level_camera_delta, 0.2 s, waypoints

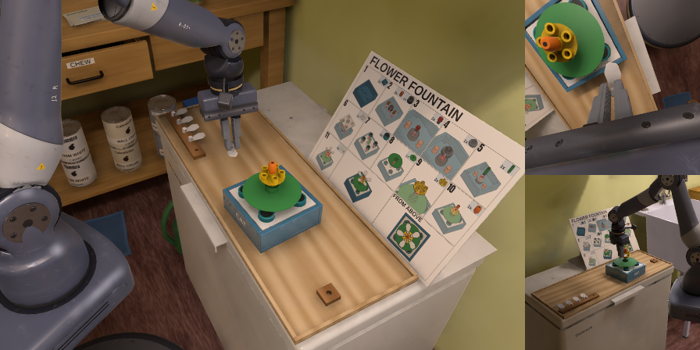R -63 571 739, 5 99 -12, -94 1 -34, 8. Base. Camera 746, 0 67 75, 100 0 0

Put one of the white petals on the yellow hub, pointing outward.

R520491473498535500499 B500500500
